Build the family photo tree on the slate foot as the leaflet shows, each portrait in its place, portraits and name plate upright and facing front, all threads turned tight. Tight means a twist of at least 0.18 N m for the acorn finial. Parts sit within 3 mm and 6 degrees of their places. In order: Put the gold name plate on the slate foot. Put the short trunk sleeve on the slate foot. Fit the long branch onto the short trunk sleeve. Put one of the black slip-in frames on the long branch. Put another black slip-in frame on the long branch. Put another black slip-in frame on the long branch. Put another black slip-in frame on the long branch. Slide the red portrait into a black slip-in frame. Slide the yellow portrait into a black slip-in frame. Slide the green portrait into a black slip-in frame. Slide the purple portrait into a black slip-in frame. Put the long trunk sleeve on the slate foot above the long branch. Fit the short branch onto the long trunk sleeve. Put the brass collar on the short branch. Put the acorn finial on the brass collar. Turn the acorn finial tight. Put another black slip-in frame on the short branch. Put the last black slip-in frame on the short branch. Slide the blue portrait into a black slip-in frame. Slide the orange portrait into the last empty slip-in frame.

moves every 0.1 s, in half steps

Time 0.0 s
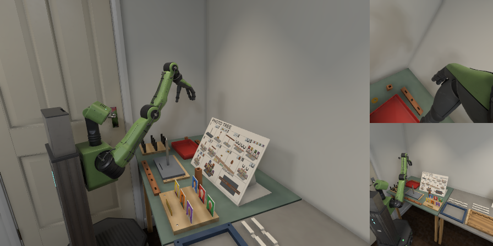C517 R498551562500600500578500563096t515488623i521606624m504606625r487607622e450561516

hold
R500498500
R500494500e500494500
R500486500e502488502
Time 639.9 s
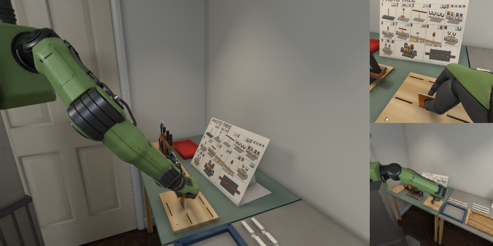C517 R494621416475587543593510534002t515535625i515560626m507544574r490540566e453522350

Rt500505500i501493500
Rt500505499i501492499
Rt500506500
Rt500502500i500497500
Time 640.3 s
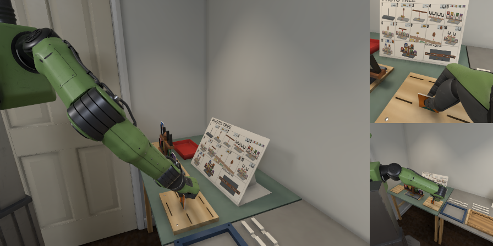C517 R494621416475587543593510534000t515539625i516554626m507544574r490540566e453522350

Rt501505498i501494498r500500499
Rt501509496i502490496m500500497r500500497
Rt501513495i502489496
Rt501515495i501492497r500498499
Rr500499498
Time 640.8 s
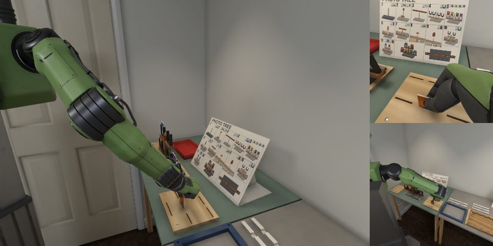C517 R494621416475587543593510534000t515537625i517550625m507544571r490539564e453522350

hold
Rt501513496i501494498r500500497
hold
Rr500499498
Ri501493497r500499498
hold
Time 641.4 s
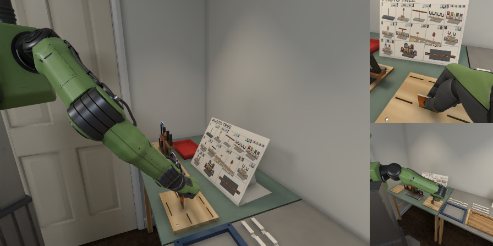C517 R494621416475587543593510534000t515537625i517550625m507544571r490538559e453522350

hold
hold
R500496500
R500484500e500484500
R500468500e498468500
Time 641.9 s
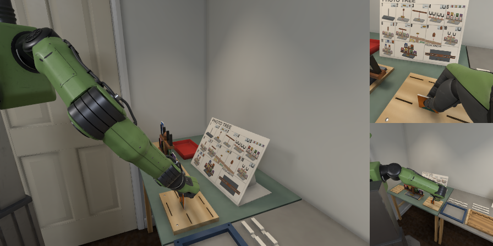C517 R494620416475587543593510534000t515537625i517550625m507544571r490538559e453521350

R498456500e500456500
R498454500e502454500
R498460500e500460500
R498476500e498476500
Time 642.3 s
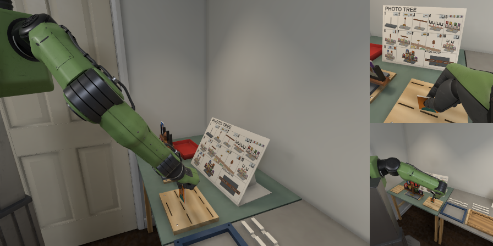C517 R494610416475587543593510534000t515537625i517550625m507544571r490538559e453512350

hold
hold
hold
hold
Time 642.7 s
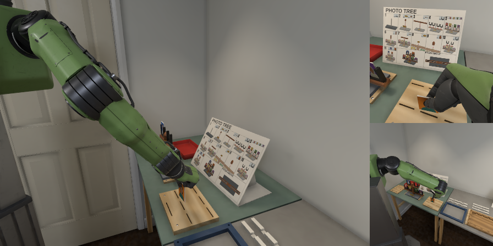C517 R494610416475587543593510534000t515537625i517550625m507544571r490538559e453511350

hold
B504500500
B517500500
B532500501
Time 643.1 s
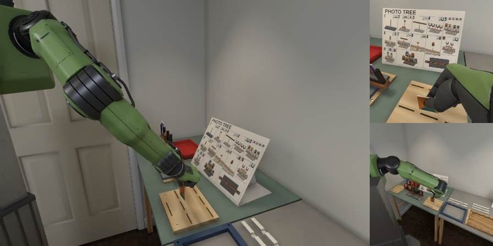C517 R495609417475587544594510534000t515537625i517550625m507544571r490538559e454511352

B543500504
R505502511 B544501506
B535501505
B519501502
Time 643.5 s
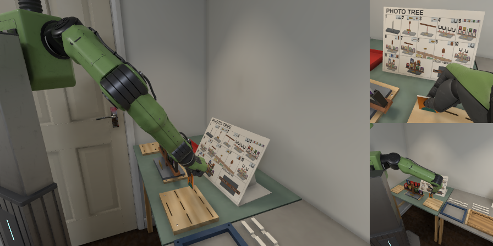C517 R504610437475587542593510534000t515537625i517550625m507544571r490538559e462511368

hold
hold
hold
hold
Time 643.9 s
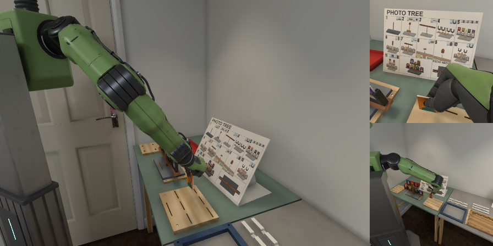C517 R503609435475587543593510534000t515537625i517550625m507544571r490538559e462511369

hold
hold
hold
R502484514
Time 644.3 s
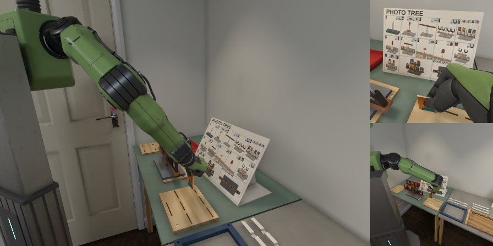C517 R503609435475587543593510534000t515537625i517550625m507544571r490538559e462511369

R510470535498502500500
R516454558498504500500
R512444570498504500500
R504436575498504498500
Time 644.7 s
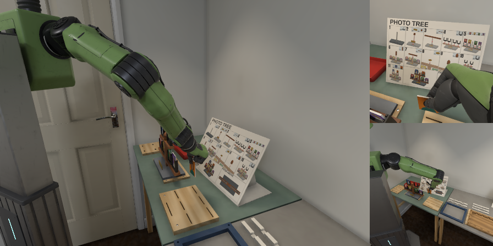C517 R506601446476587543594510532000t515537625i517550625m507544571r490538559e469504372

R496434574498504498500
R488432573500504498500
R482432570500504498500
R472432569500504498500
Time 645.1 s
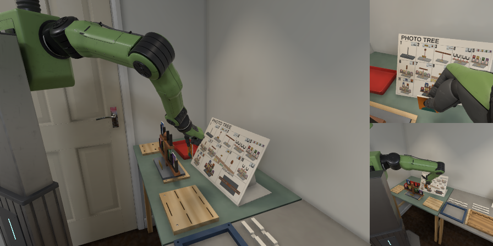C517 R503585463480588543595508528000t515537625i517550625m507544571r490538559e479493380

R465432564500504498500
R455434559502506496500
R450434553
R443434546502504496500
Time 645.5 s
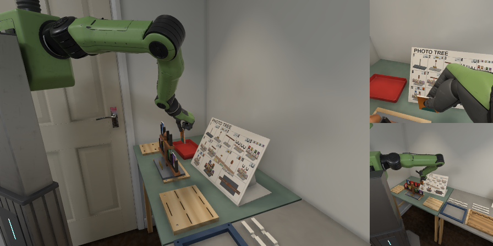C517 R495572474483588544597506525000t515537625i517550625m507544571r490538559e487481391

R439434540502504498500
R438440531504504498500
R441446524504502498500
R448454514502502496500
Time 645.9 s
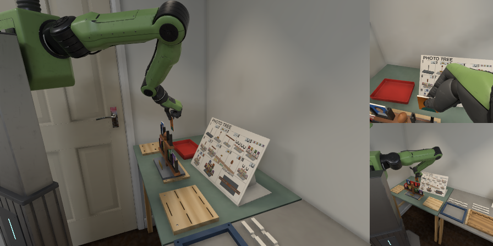C517 R481558481486587547597504523000t515537625i517550625m507544571r490538559e491470403

R461466510502502498500
R477482506
hold
R500500500
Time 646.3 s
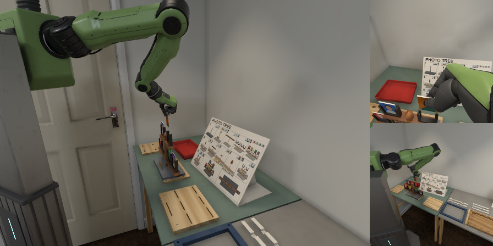C517 R477554482487587548598503522000t515537625i517550625m507544571r490538559e492465409

hold
hold
R498510502e500512500
R498524502e500526500
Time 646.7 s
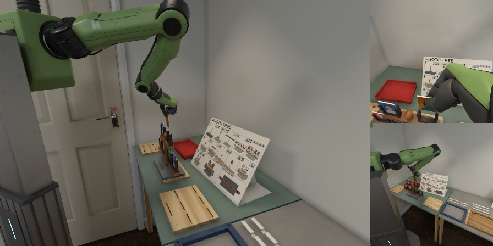C517 R477556482486587548598503522000t515537625i517550625m507544571r490538559e492466409

R500534500e500536502
R500530500e500530502
R500516500e500518500
Re500506498
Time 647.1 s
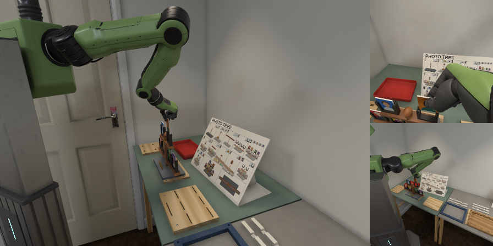C517 R477561482487587548598503522000t515537625i517550625m507544571r490538559e493472409

hold
hold
hold
R502504502
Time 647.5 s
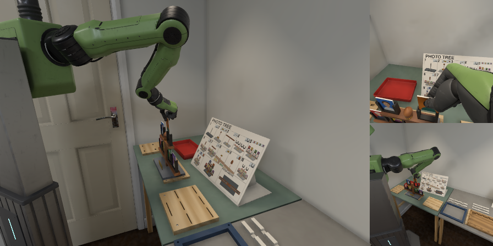C517 R477561482486587548598503522000t515537625i517550625m507544571r490538559e492472409

R504506504500500502500
R503504506
R502502504500502502500
hold
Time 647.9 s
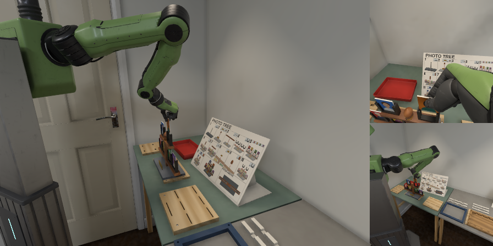C517 R478561483485587548598505521000t515537625i517550625m507544571r490538559e493470412

hold
hold
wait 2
R498500502500498500500
R498502502
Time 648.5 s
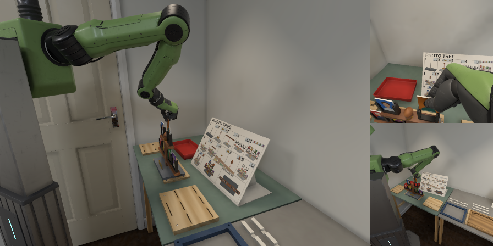C517 R478561483485587547597505522000t515537625i517550625m507544571r490538559e493470413

hold
R500504502500500500500
R502506502500500502500
R502508502
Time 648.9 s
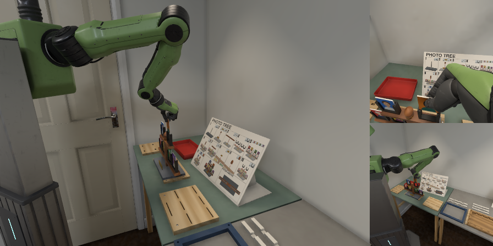C517 R478562483484587547597505522000t515537625i517550625m507544571r490538559e493470413

R504508500498500504500
R502512500498500504500
R502508502498500504500
R500504502
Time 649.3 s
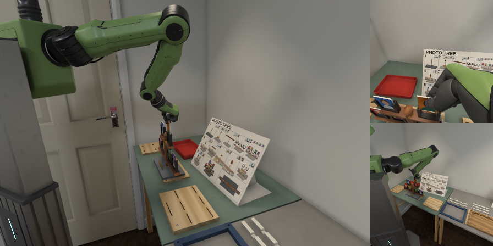C517 R478564484482587546597508522000t515537625i517550625m507544571r490538559e493468417

hold
hold
hold
R500504500e499512490
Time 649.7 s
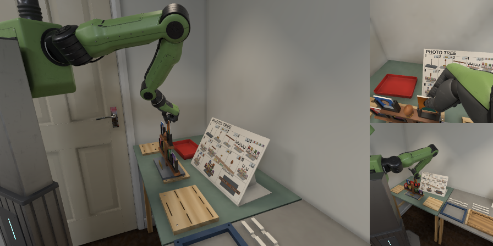C517 R478564484482587546597509522000t515537625i517550625m507544571r490538559e493468417

R500518500e499526490
R498534500e500536496
R498544500500500500500e500540504
R500544500e500546498
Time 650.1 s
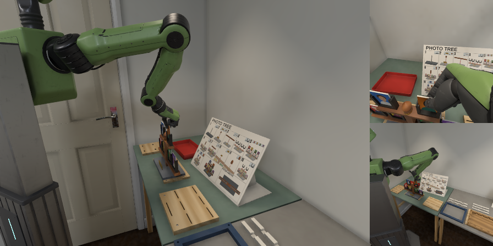C517 R478572483482587546597509522000t515537625i517550625m507544571r490538559e493474416

R500536500e501540494
R500518500e500522498
Re500506500
hold
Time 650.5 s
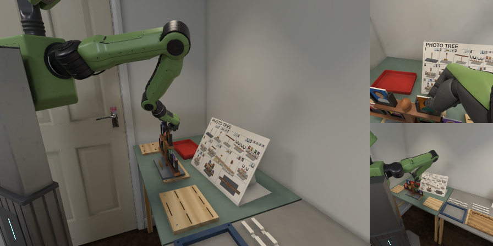C517 R478575483482587546597509522000t515537625i517550625m507544571r490538559e493480416

hold
hold
Rt501508498i501495499
Rt500501500i500499500
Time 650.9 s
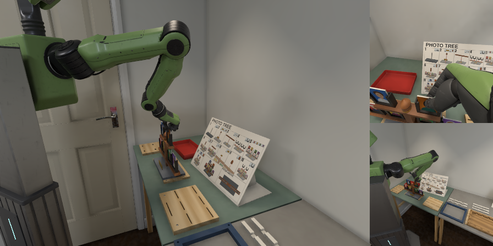C517 R478575483482587546597509522000t515538625i517551626m507544571r490538559e493479416

Rt500499500i500501500
Rt500497500i500501500
R498500502t500496500i499503501
Rt500495499i498509501m500500501r500500501
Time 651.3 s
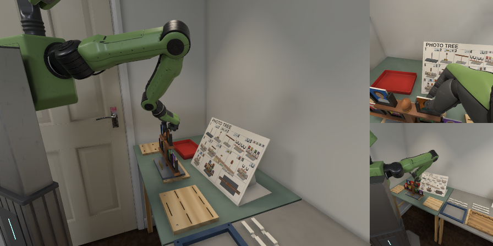C517 R478575484482587546597509522000t514533625i517551626m507544571r490538559e493479416

Rt501491499i498518501m500500502r500501504
Rt501495499i498514500m500500502r500501504
Rt501500500i500505498m500500502r500501504
Rt500503500r500502504
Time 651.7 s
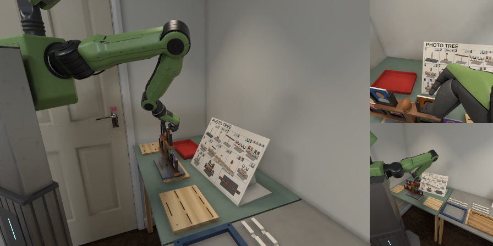C517 R478575484482587546597509522010t515528624i515564625m507544573r490539563e493479417

R500500500t500503500
hold
R500494500502500498500
R498480500507502495500
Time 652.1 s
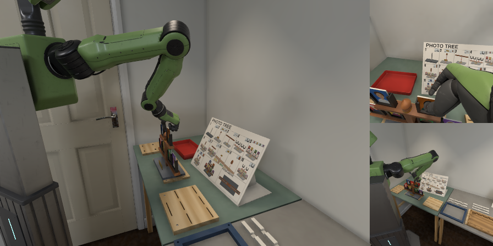C517 R478575484482587546597508522008t515530624i516563625m507544574r490540566e493480415

R500464502511506491500
R503446506517510488500
R508438515521510488500
R512444521521506490500
